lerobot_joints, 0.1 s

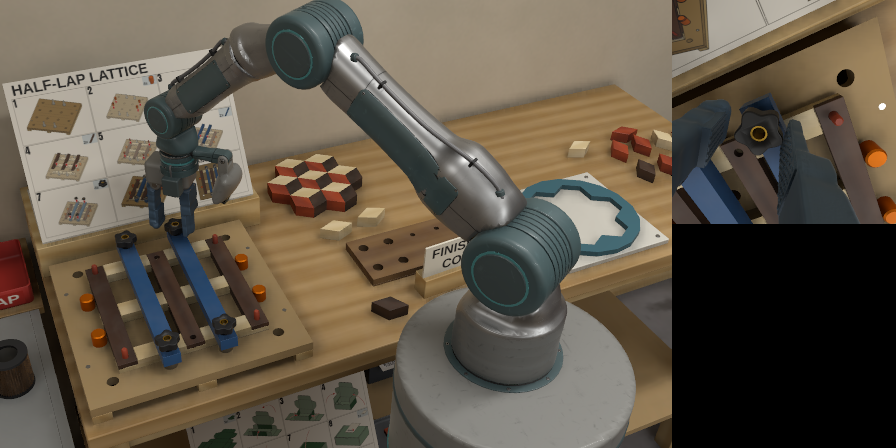R joints -29 54 77 0 48 -112, 612 319 97, 0 0 -100, -64 -77 0, 47. Torso joints 298. Base. Camera -655 604 1077, 72 -34 -60, -41 -91 2
{"j1.pos": -28.8, "j2.pos": 54.5, "j3.pos": 77.1, "j4.pos": 0.0, "j5.pos": 48.1, "j6.pos": -111.7, "grip.pos": 52, "t1.pos": 297.9, "forward.pos": 0.0, "left.pos": 0.0, "turn_left.pos": 0.0}

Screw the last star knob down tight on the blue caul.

{"j1.pos": -28.0, "j2.pos": 55.4, "j3.pos": 75.3, "j4.pos": 0.0, "j5.pos": 49.1, "j6.pos": -141.9, "grip.pos": 52, "t1.pos": 297.9, "forward.pos": 0.0, "left.pos": 0.2, "turn_left.pos": 0.0}
